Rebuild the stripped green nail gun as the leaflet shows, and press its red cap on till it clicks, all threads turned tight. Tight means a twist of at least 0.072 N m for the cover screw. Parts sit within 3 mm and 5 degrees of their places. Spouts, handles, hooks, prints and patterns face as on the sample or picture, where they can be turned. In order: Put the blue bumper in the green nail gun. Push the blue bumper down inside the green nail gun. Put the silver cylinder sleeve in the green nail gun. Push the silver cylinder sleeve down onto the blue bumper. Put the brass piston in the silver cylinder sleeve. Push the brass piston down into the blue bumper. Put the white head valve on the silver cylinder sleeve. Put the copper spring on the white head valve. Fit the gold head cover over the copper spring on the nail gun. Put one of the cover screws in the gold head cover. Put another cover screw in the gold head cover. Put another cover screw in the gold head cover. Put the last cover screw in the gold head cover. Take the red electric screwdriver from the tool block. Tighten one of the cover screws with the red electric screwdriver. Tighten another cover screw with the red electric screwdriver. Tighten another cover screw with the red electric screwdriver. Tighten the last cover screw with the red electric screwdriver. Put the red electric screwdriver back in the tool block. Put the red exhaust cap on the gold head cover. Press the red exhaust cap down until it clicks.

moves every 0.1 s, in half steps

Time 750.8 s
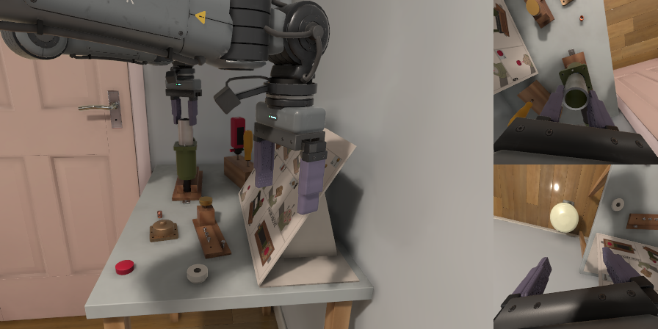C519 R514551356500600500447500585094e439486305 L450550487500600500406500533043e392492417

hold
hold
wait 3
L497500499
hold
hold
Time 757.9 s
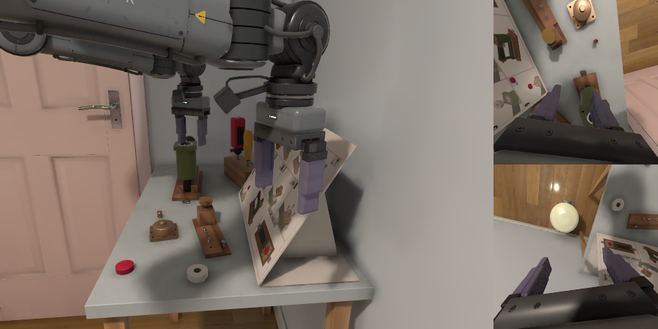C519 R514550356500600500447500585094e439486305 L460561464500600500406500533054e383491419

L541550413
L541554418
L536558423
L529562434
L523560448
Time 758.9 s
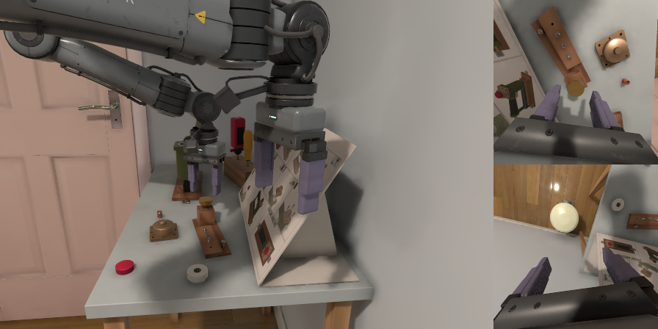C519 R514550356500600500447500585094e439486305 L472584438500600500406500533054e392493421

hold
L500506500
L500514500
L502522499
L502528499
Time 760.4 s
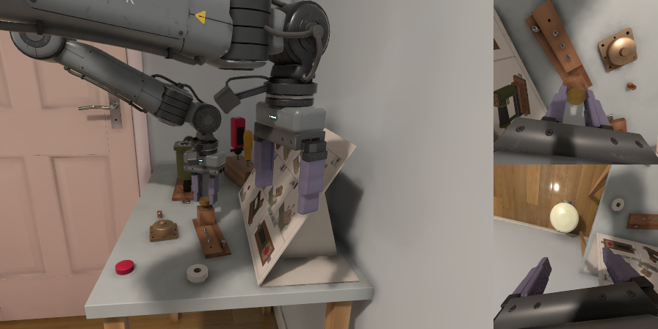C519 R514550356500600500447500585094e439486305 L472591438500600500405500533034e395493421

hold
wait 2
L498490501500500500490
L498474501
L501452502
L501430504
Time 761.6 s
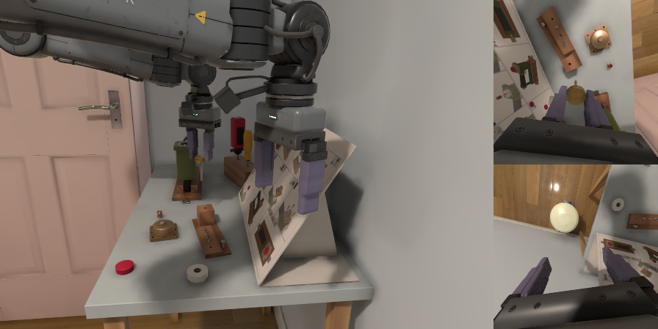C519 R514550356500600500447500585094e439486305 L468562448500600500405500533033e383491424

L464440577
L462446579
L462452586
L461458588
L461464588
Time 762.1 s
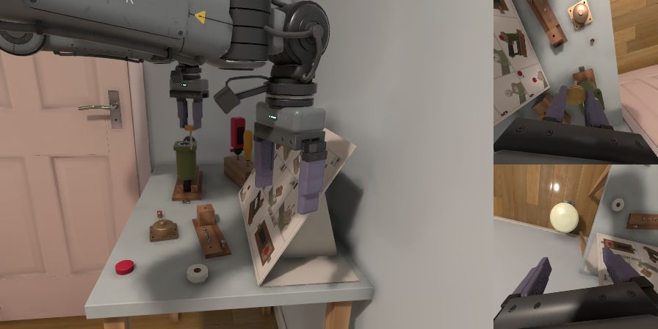C519 R514550356500600500447500585094e439486305 L457548471500600500405500533033e384491418

L465478581
L470496569
L481518544
L490536522
L498554507
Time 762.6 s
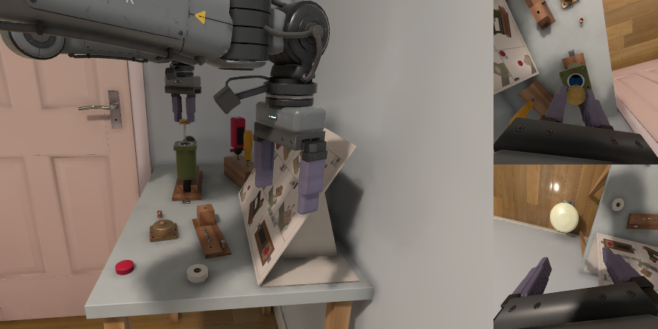C519 R514551356500600500447500585094e439486305 L450548486500600500405500533033e391492418

L500564500
L500552500
L500532500
L500514500
hold
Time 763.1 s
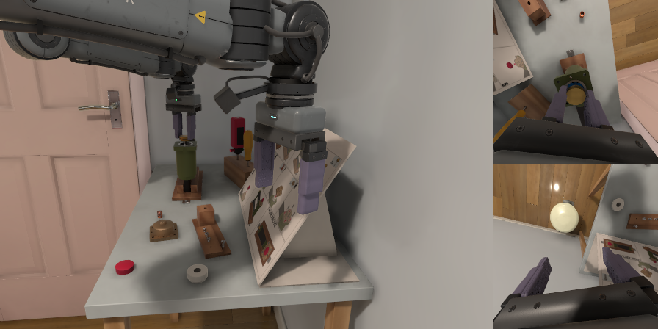C519 R514550355500600500447500585094e439486305 L450561486500600500405500533033e393492417

hold
L502500499
L502504499
L500506500
L500508500
L500508500
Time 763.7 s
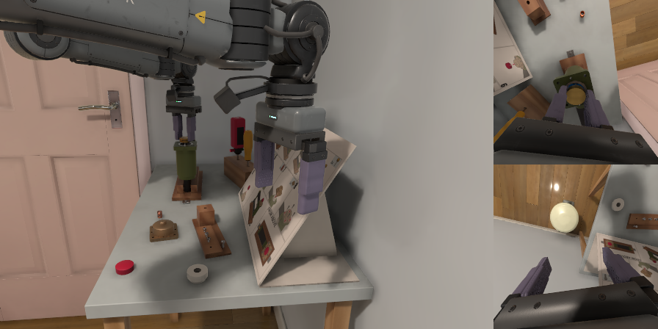C519 R514551356500600500447500585094e439486305 L450562486500600500405500533033e393492417

L501508502
L500508500
L500508500
L500508500
hold
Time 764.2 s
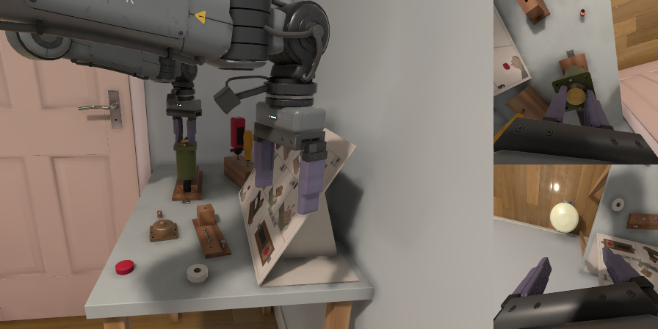C519 R514550356500600500447500585094e439486305 L450564486500600500405500533033e394493417

L500502500
hold
hold
hold
L499500498500500500517
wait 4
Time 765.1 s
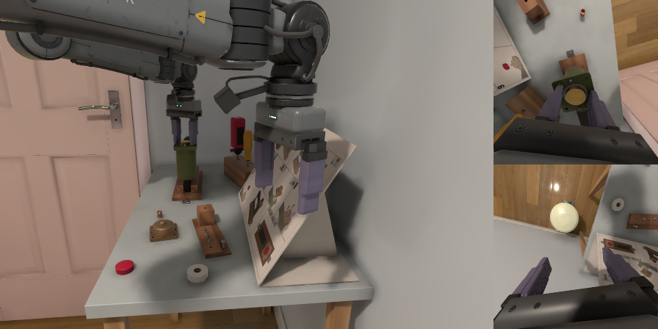C519 R514550356500600500447500585094e439486305 L450565486500600500405500533046e394493417

hold
L501498502
L500490500
L504482499
L521482493
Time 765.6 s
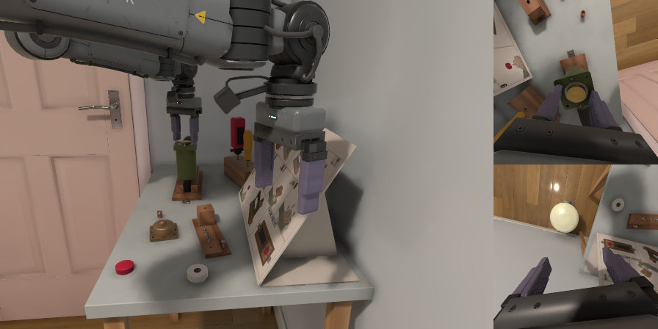C519 R514551355500600500447500585094e439486305 L451562486500600500405500532050e394493417

L538490488
L537502490
L523514495
L511524496
L503528497
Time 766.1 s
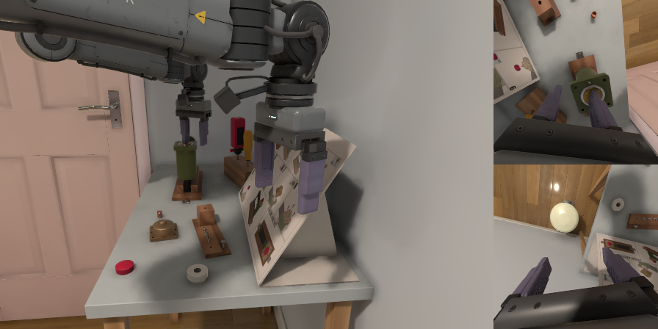C519 R514550356500600500447500585094e439486305 L458565484500600500405500532050e395493421

L499530498
L500530500
L502530499
L499530498
L500530500
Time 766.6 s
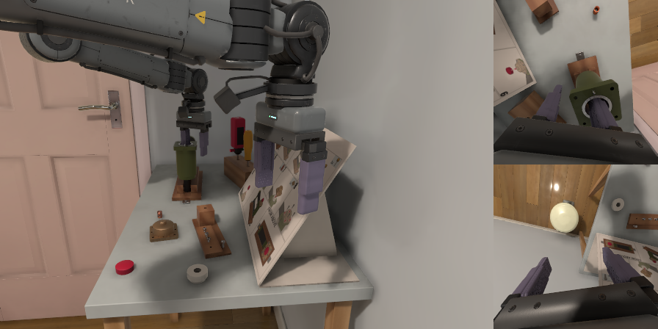C519 R514551356500600500447500585094e439486305 L458573484500600500406500533050e398493421

L500530500
L499528498
L501528497
L501526497
L501522497
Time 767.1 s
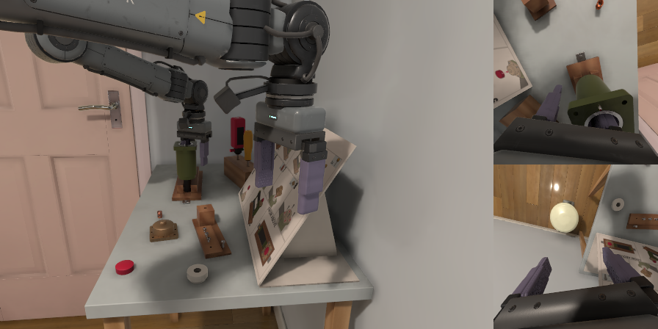C519 R514551356500600500447500585094e439486305 L458581484500600500406500533050e400494422

L499512498
hold
hold
L500492500
L500476500
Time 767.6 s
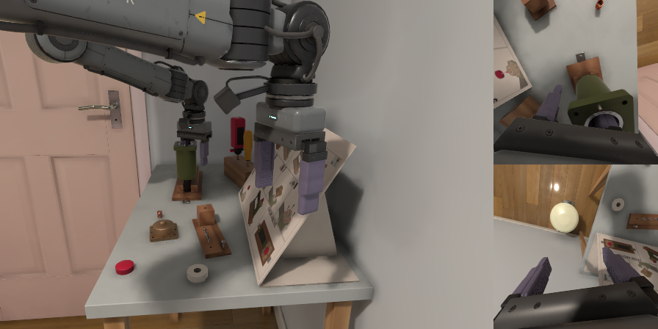C519 R514551355500600500447500585094e439486305 L458579484499600500405499533050e400494422

L500460500
L500450500
L500448500
L500450500
L502450499
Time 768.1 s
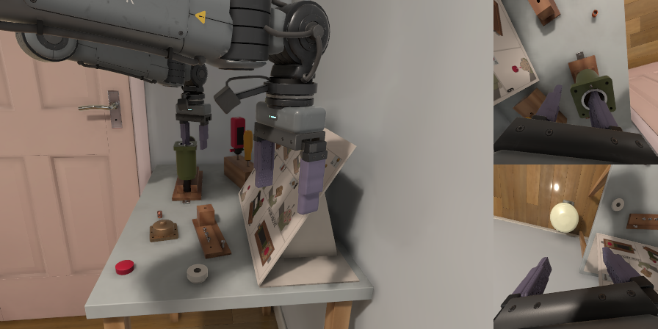C519 R514550356500600500447500585094e439486305 L458567484500600500405500533050e396493420

L501452496
L501472496
hold
hold
hold
L501494485500500500510
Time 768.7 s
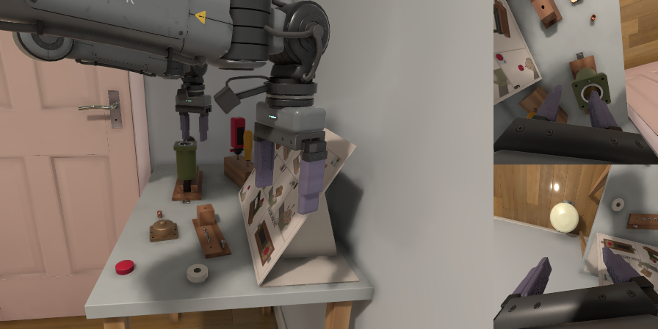C519 R514550356500600500447500585094e439486305 L458561483500600500405500533050e394493421

L507484458
L511488431
L515500411
L519512402
L518520400e459490509
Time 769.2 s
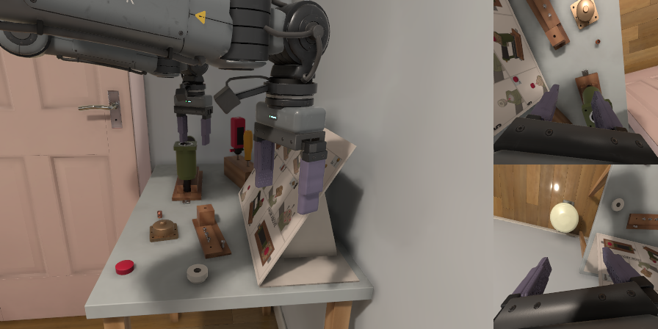C519 R514551355500600500447500585094e439486305 L462559463500600500405500533060e384491420

L518524400e464492518
L516528400e478496524
L519532402e493500525
L519534402e504502524
L517534404e514506518
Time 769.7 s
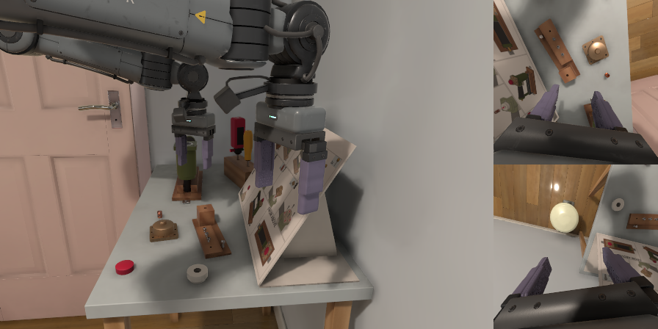C519 R514550356500600500447500585094e439486305 L466568436500600501405499533060e379490428

L517536404e525508511
L517538404e532508502
L517540404e537508492
L518542406e543510482
L518544406e546508473
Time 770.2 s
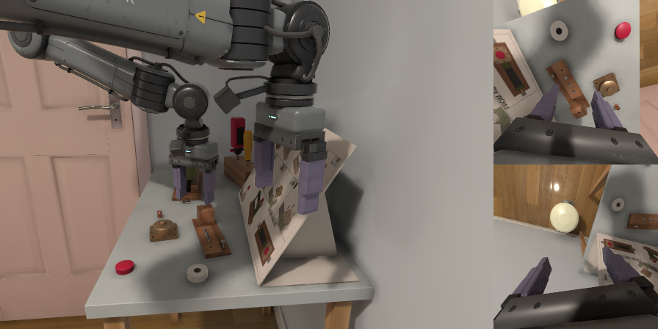C519 R514551356500600500447500585094e439486305 L471579409500600501405500533060e389493428

L517546408e550504465
L517548410
L515550417
L513550429
L507544451e543496471
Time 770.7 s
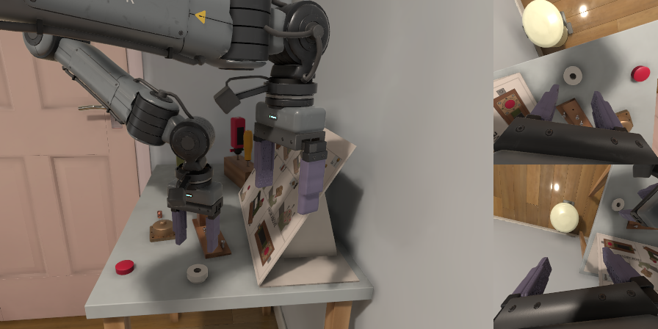C519 R514551355500600500447500585094e439486305 L476593385500600501405500533060e405493416

L503532476
L500520494
L499510498
hold
hold
hold
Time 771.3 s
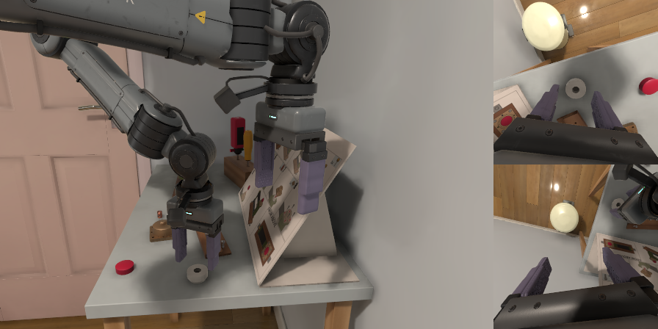C519 R514550356500600500447500585094e439486305 L476598382500600500405500533060e409492414

hold
Le500502515
Le504504524
L501502504
L501508502
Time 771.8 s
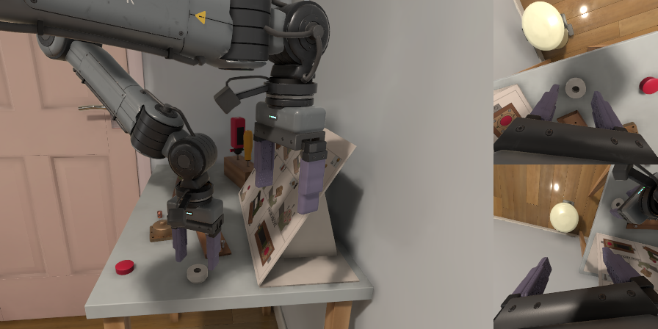C519 R514550356500600500447500585094e439486305 L476598382500600500405500533060e410493417

L499516498
L500526500
L500530500
L500522500
L500512500
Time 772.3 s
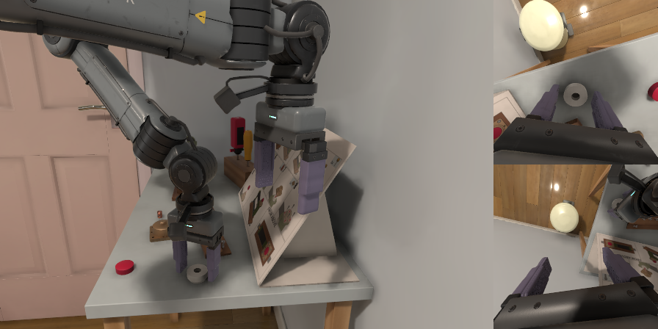C519 R514550355500600500447500585094e439486305 L476605382500600500405500533060e414492415

hold
hold
L500500500500502500473
hold
hold
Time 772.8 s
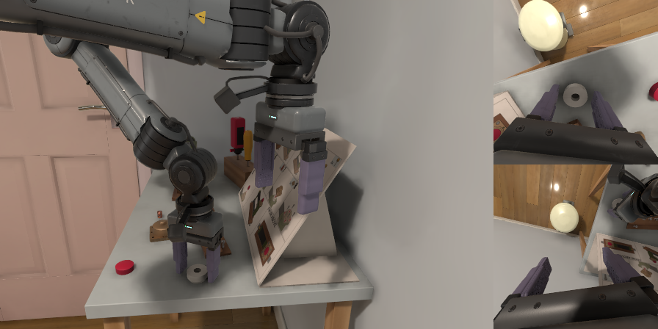C519 R514551356500600500447500585094e439486305 L476605382500600500406500533053e415492414

hold
hold
hold
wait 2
L500490500500500500490
L501476504
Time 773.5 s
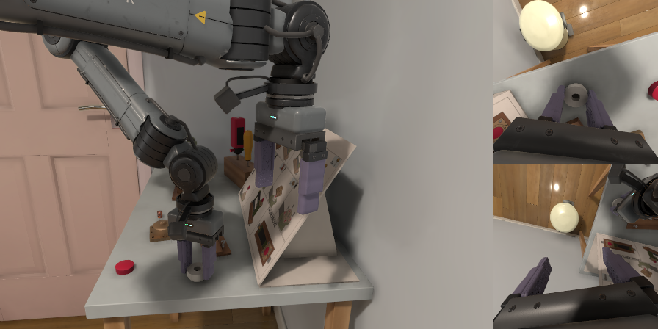C519 R514550355500600500447500585094e439486305 L476603382500600500406500533040e414492415

L494462521e462508531
L489452539
L484446562
L480444576
L478444587
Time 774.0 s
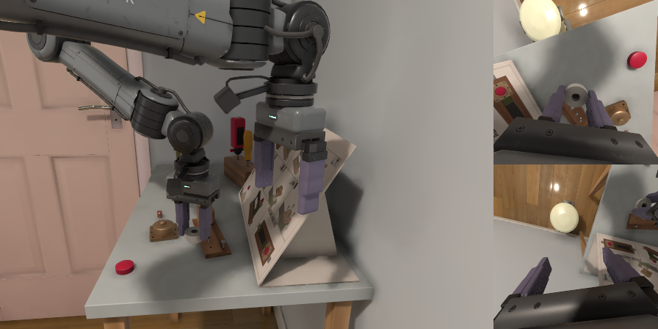C519 R514551356500600500447500585094e439486305 L472589397500600500406500534040e399494426

L478446589
L479448591
L477452591
L477454591500498500500
L477454591
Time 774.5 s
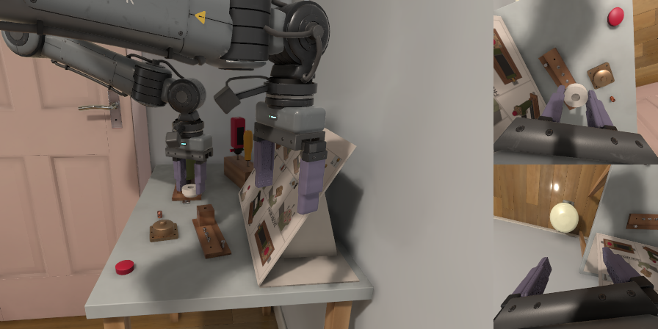C519 R514551356500600500447500585094e439486305 L467576420500600500406500533040e382491433

L478454593
L479456591
L479460591
L478462593
L476462596
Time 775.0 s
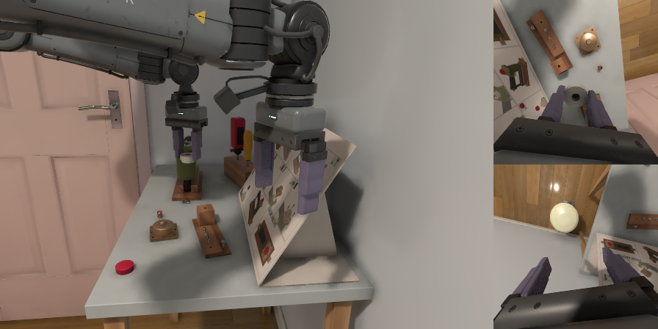C519 R514551356500600500447500585094e439486305 L460563449500600500406500533040e375489423

L476462596
L477466598
L477470600
L477476598
L478484593
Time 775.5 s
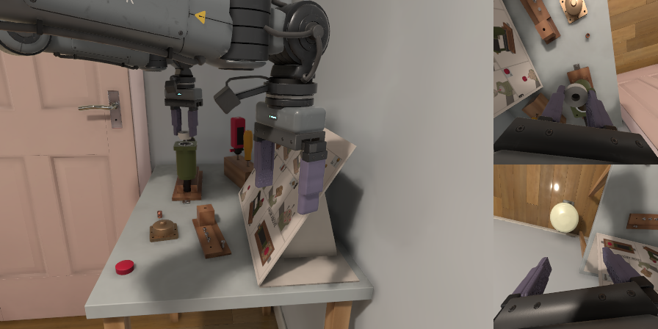C519 R514550355500600500447500585094e439486305 L453555476500600500406500533040e387491413

L481500579
L488514561
L494522533
L497524511
hold
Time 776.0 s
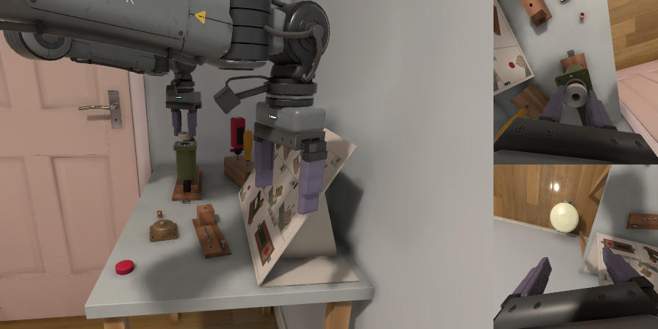C519 R514550355500600500447500585094e439486305 L450559486500600500406500533040e394493417

L500504500
hold
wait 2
L500504500
L500508500
L500508500
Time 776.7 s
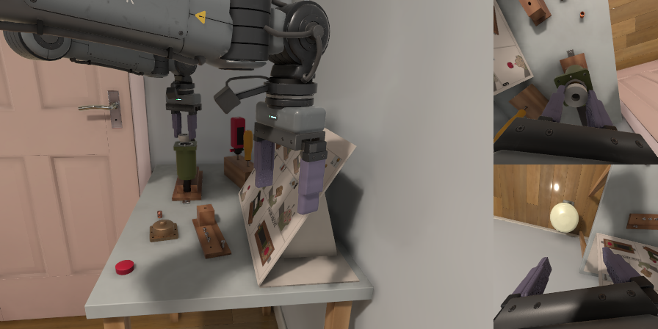C519 R514551356500600500447500585094e439486305 L450560487500600500406500533040e393493418

L502508499
L502508499
L500508500
L500510500
L500510500
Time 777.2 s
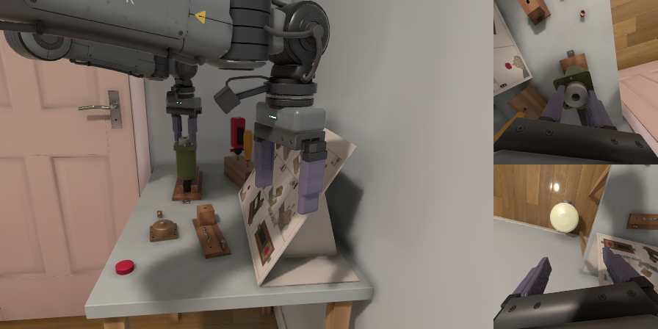C519 R514551356500600500447500585094e439486305 L450563486500600500406500533040e393493419

L500508500
L500508500
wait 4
L500500500500500500512
hold
hold
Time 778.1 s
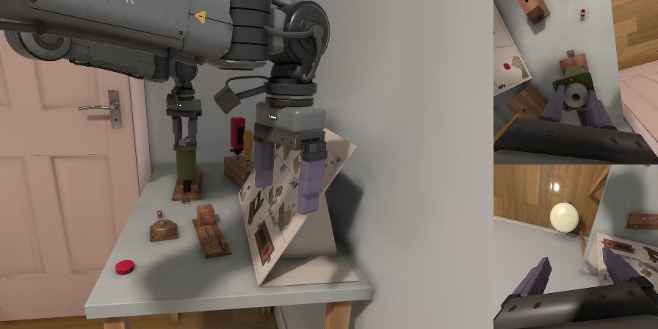C519 R514551356500600500447500585094e439486305 L450564486500600500406500533040e393493419

hold
hold
hold
L498498501
L498488501
L499476498500500500478
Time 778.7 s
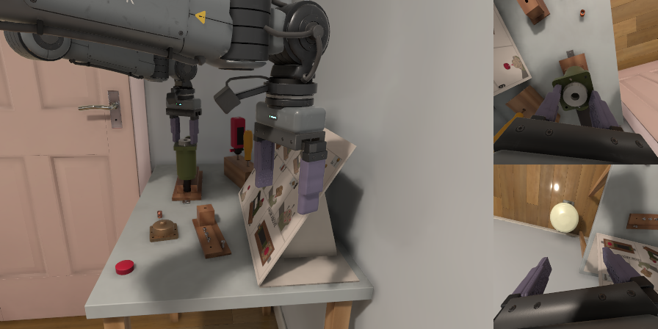C519 R514551356500600500447500585094e439486305 L450563486500600500405500533052e393493419

L497470484
L491474465
L485494440
L476516419
L474536412
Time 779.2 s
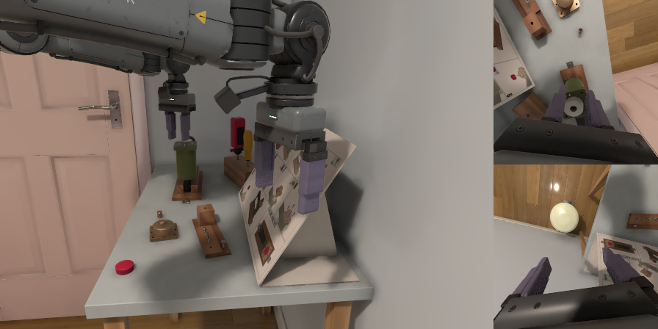C519 R514550356500600500447500585094e439486305 L447560474500600500405500533030e384489411

L476552411e418476507
L479564416
L479574423
L482584432
L485590446
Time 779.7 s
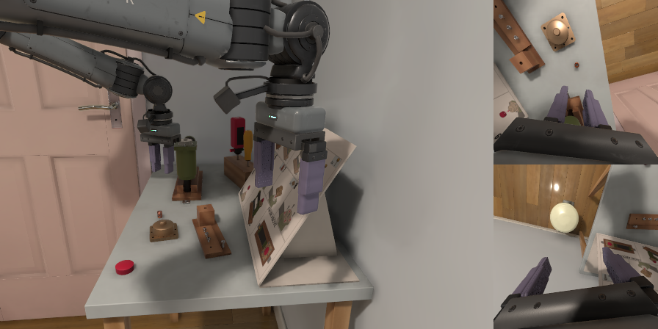C519 R514550355500600500447500585094e439486305 L440579451500600500406500533030e366484418

L490588463
L495580477
L499558490
L499534498
L500516500
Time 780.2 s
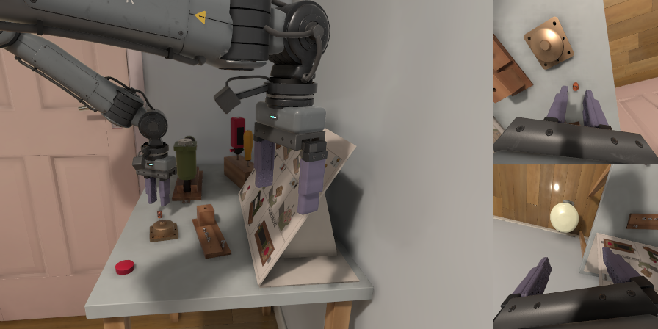C519 R514550356500600500447500585094e439486305 L439597446500600500406500533030e371487422

hold
hold
hold
L500506500
L500514500
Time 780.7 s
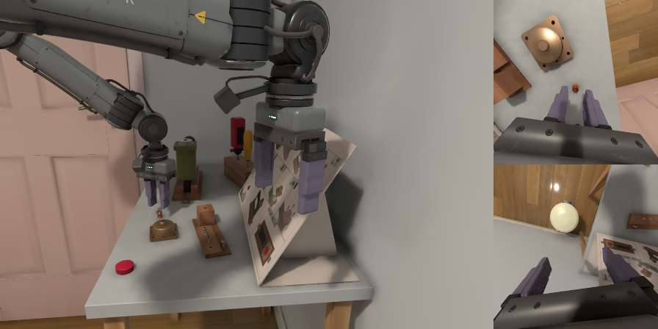C519 R514551356500600500447500585094e439486305 L439599446500600500406500533030e372487422

L500522500
L503528501
L502526499
L500518500
hold
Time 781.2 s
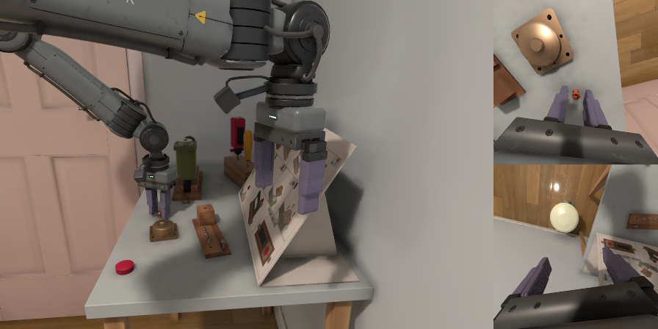C519 R514550355500600500447500585094e439486305 L439605446500600500406500533030e376489423

hold
L500500500500502500479
hold
L500500500500500500500
hold
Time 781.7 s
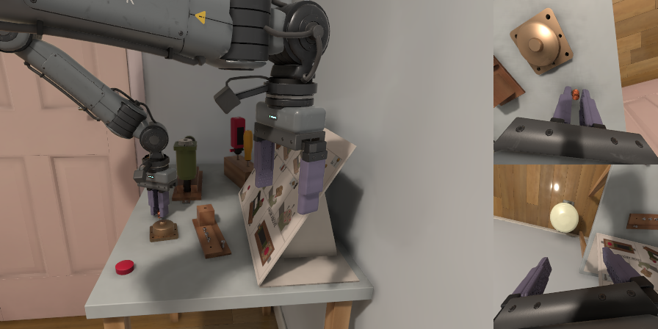C519 R514551356500600500447500585094e439486305 L439605446500600500406500533019e376489423

hold
hold
hold
L500500500500500500497
L500500500500500500497
L500500500500500500497
L500500500500500500505
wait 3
L500488500
L500474500
L499454503
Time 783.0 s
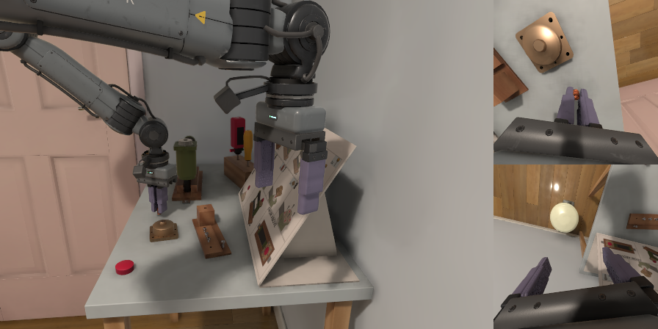C519 R514551355500600500447500585094e439486305 L439601446500600500406500533012e374488422

L502432506
L504416513
L505408523
L509406535
L512410544
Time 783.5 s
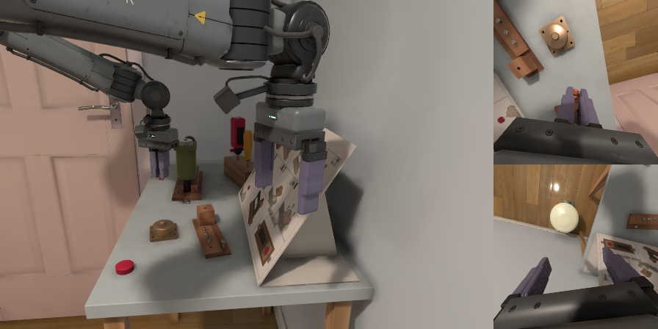C519 R514551356500600500447500585094e439486305 L441577452500600500406500533012e366484417

L518418557
L519426565
L522434575
L522446581
L523458585
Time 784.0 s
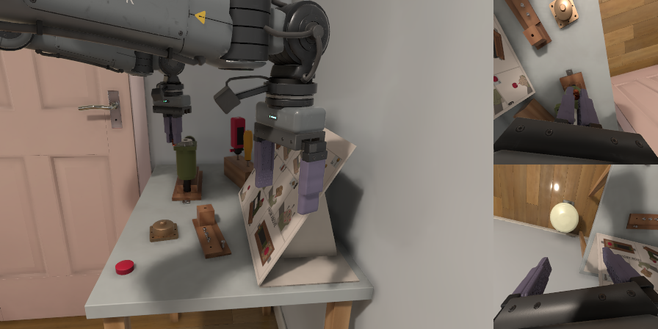C519 R514550355500600500447500585094e439486305 L446558472500600500406500533012e381488409

L523470585
L519484572
L515496552
L507506527
L501512510
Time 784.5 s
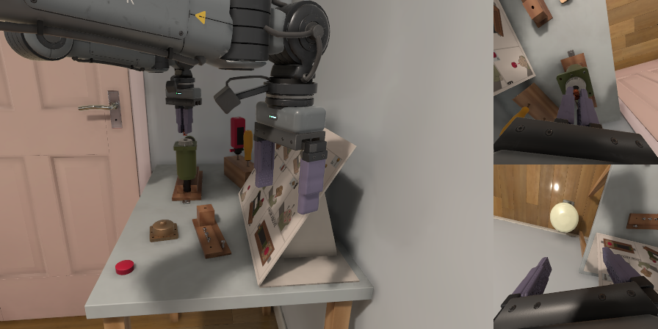C519 R514550356500600500447500585094e439486305 L450556486500600500406500533012e395493416

hold
L500502500
hold
hold
L500502500
L500504500
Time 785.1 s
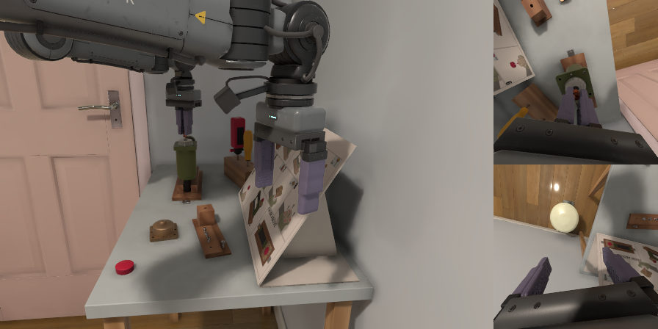C519 R514551356500600500447500585094e439486305 L450557487500600500406500533012e394493417

L500508500
L500510500
L500510500
L500510500
L500510500
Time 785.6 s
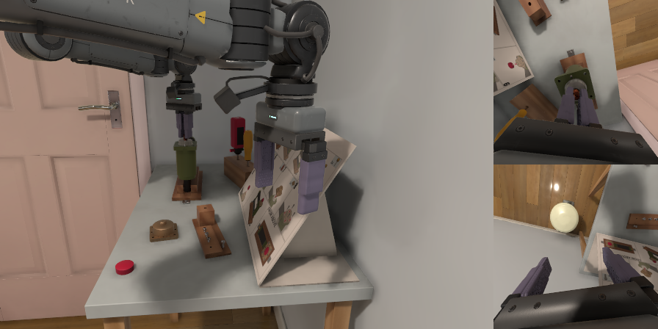C519 R514550356500600500447500585094e439486305 L450560487500600500406500533012e394493418

L500510500
L500508500
L500504500
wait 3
L499500498500500500512
hold
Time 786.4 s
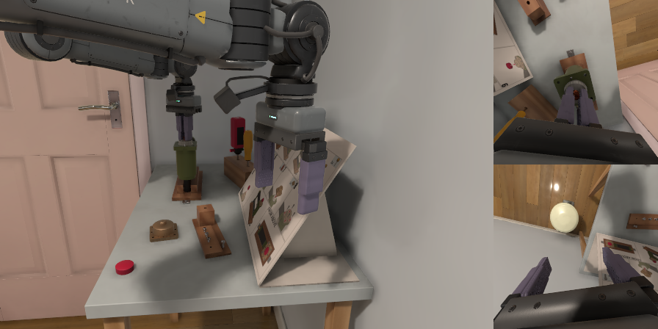C519 R514550356500600500447500585094e439486305 L450561486500600500406500533012e393493419

hold
hold
hold
hold
hold
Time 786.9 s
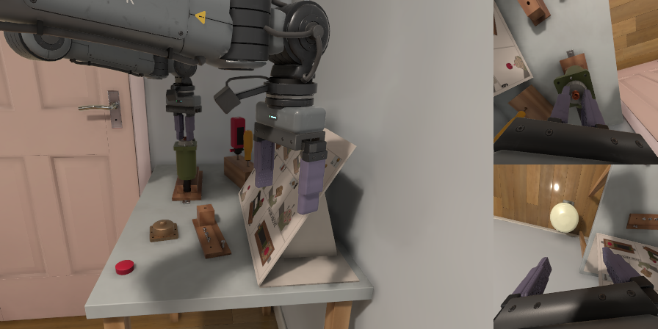C519 R514551356500600500447500585094e439486305 L450561486500600500406500533024e393493419

L500490500
L500480500
L501478489
L499482477500500500540
L496496455500500500540
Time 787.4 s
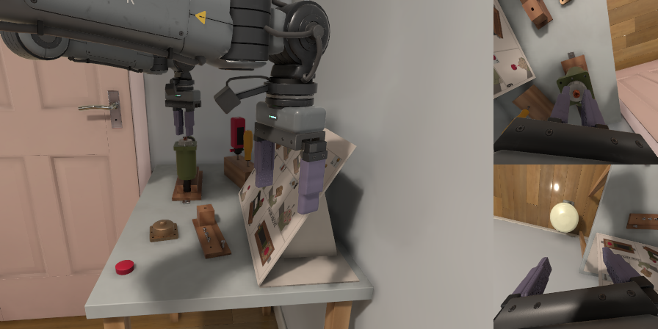C519 R514550356500600500447500585094e439486305 L450557484500600500406500533024e393492416

L496514434500500500540
L495530420500500500540
L496540415500498500532
L495544413
L495548413
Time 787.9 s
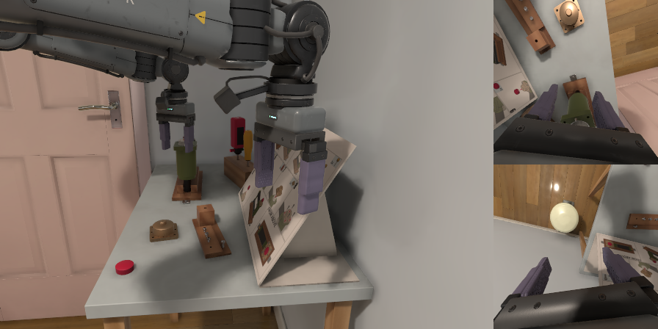C519 R514551356500600500447500585094e439486305 L449565462500600500405500532064e375488415

L495550413e451486537
L496550415e464488539
L495552418e479494532
L494554416e492498526
L495556418e504504520
